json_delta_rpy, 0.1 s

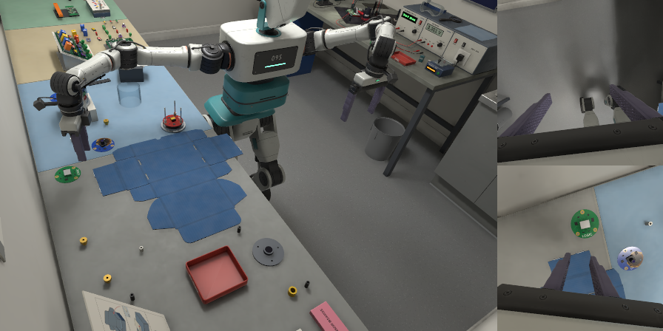R 186 -762 109, 1 1 -100, -91 42 0, 42. L 490 155 235, 0 0 -100, 0 -100 0, 128. Base. Camera 1193 -826 948, -59 44 -68, 50 86 11

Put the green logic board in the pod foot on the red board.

{"right": {"position": {"x": -4.2, "y": -9.4, "z": -3.7}, "rotation": {"roll": -0.3, "pitch": 0.1, "yaw": 3.8}}}
